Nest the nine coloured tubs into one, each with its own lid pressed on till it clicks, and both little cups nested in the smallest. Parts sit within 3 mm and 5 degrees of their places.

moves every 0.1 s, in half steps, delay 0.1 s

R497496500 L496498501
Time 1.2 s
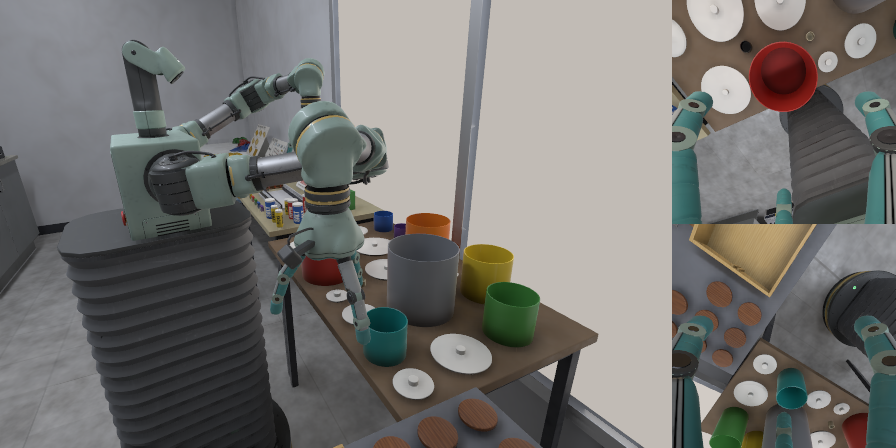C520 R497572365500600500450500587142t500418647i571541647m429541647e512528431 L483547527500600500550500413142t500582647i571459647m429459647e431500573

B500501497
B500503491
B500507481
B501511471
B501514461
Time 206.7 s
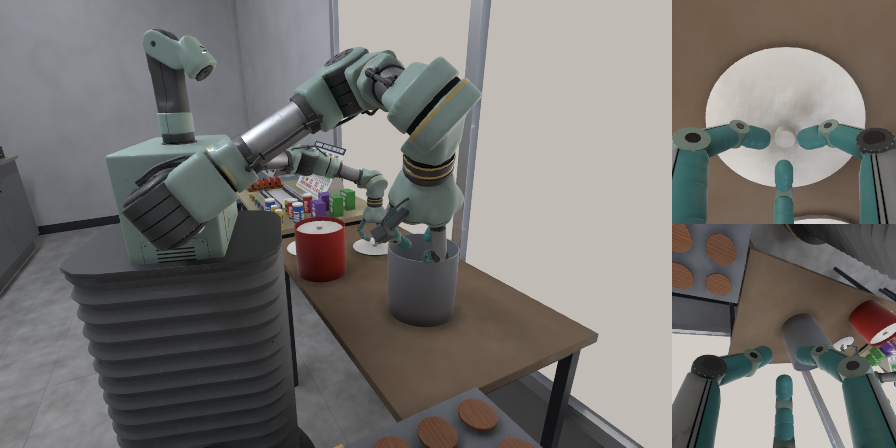C520 R532554377510587549473455585028t500478646i519511647m481511647e506495414 L535639579500600500526500403030t500523633i520489633m480488633e470554564

L497510494
L496514496
L497514497
L497512497
hold
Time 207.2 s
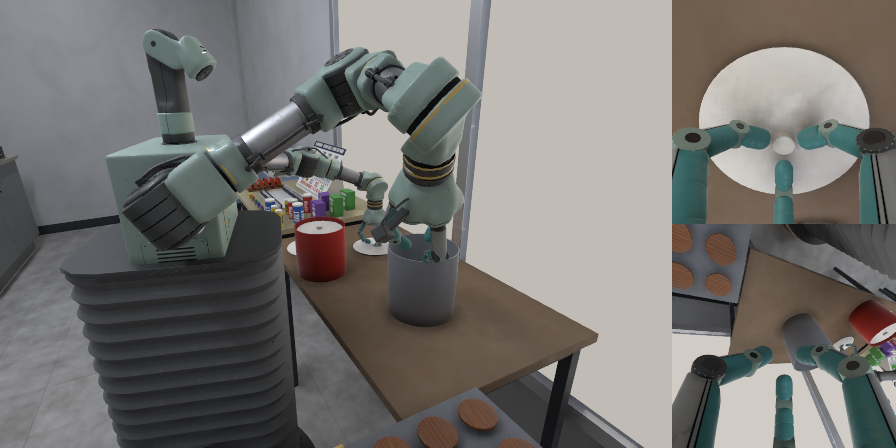C520 R532554377510587549473455585028t500478646i519511647m481511647e506495414 L535642579500600500526500403030t500523633i520489633m480488633e471556563

L497500497
hold
Lt500495500i496502500m503502500
Lm504503500
Lt500495500i496502500
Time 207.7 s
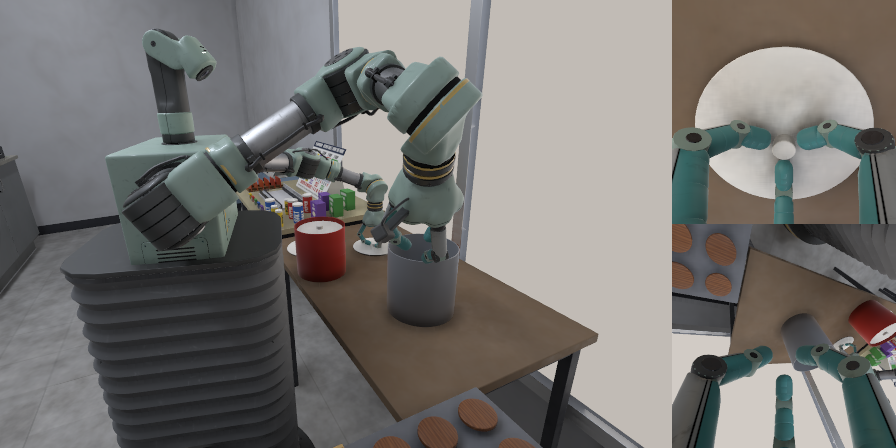C520 R532554377510587549473455585028t500478646i519511647m481511647e506495414 L535643579500600500526500403024t500519633i517490633m482490633e471556563

Lt500496500i495502500m504502500
Lt500497500i496503500m504502500
Lt500499500i496503500m504502500
Lt500498498i496503497m504502497
Lt500492493i487507489m512507490
Lt500485489i480511482m519511483
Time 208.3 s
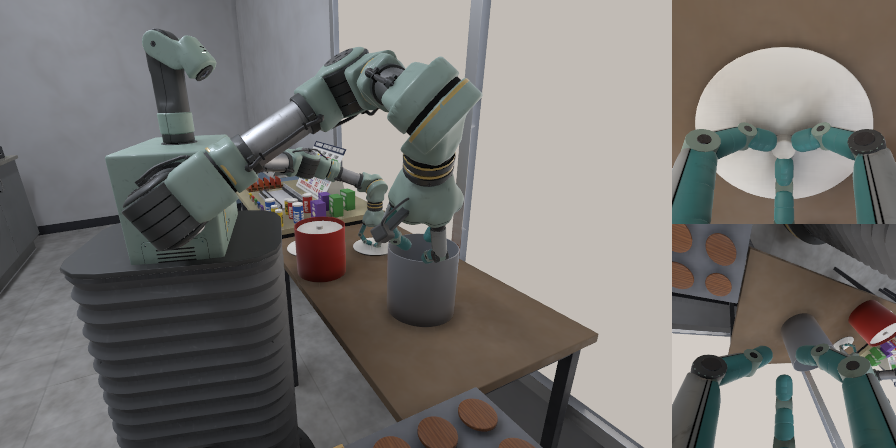C520 R532554377510587549473455585028t500478646i519511647m481511647e506495414 L535643579500600500526500403017t500517633i514492633m485492633e471556563

Lt500485489i479511482m520511483
hold
L497496497
Li480512482
hold
hold
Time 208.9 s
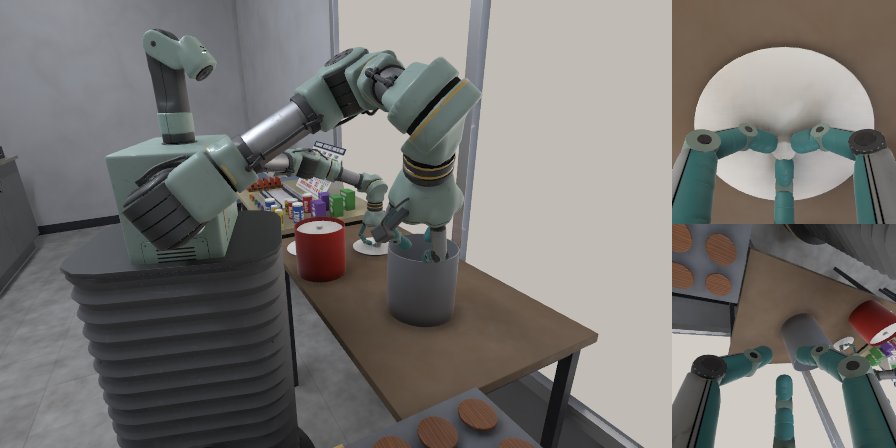C520 R532554377510587549473455585028t500478646i519511647m481511647e506495414 L535643579500600500526500403016t500516632i513492632m485492632e471556563

L496472496500502500500
L493446493500504500500
L485410487500508500500
L474388478500512500500
L468374472500516500500
